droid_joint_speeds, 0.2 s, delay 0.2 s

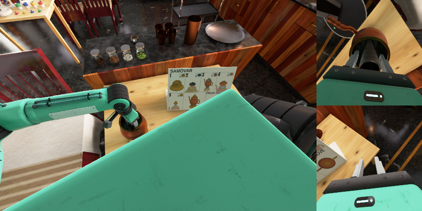R joints -36 -3 80 123 -138 69 -7, 59 -690 177, 35 -55 -76, -84 -55 0, 34. L joints 76 16 -98 118 73 -86 32, 376 -25 219, -1 0 -100, 95 31 -1, 63. Torso joints 734. Base. Camera 110 -34 768, 43 -24 -87, -49 -87 0

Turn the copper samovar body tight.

[0.00, 0.00, 0.00, 0.00, 0.00, 0.00, 0.00, 0.69, -0.10, 0.01, 0.08, 0.00, -0.06, -0.09, 0.93, 0.79, 0.001, 0.000, 0.000, 0.00]
